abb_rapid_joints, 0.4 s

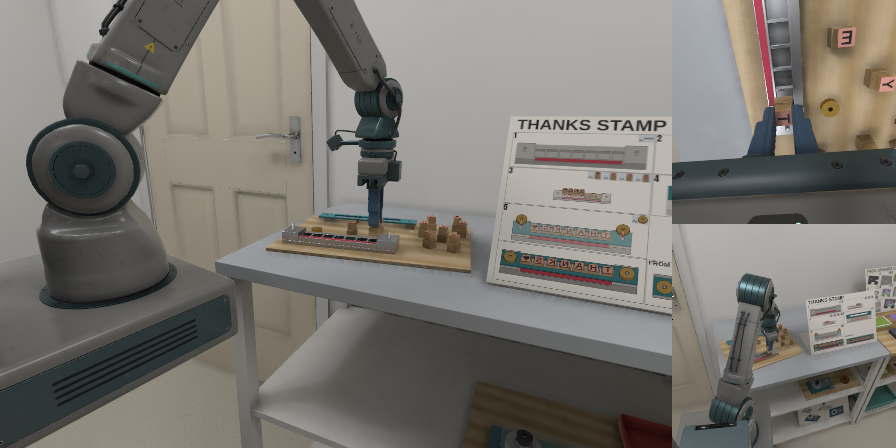R joints 31 27 14 113 -9 41 -121, 492 -153 73, 0 1 -100, 94 34 0, 16. Torso joints 482. Base. Camera -148 -553 276, 76 59 -27, 61 -79 0
MoveAbsJ [30.9,26.8,13.8,113.1,-8.9,41.2,-121.5], vmax, fine, tool0;
g_MoveTo 15.7;
Set_torso [482.1];
Set_base [0.0,0.0,0.0];

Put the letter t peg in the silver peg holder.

MoveAbsJ [30.5,27.1,13.7,113.2,-9.0,40.8,-121.1], vmax, fine, tool0;
g_MoveTo 11.8;
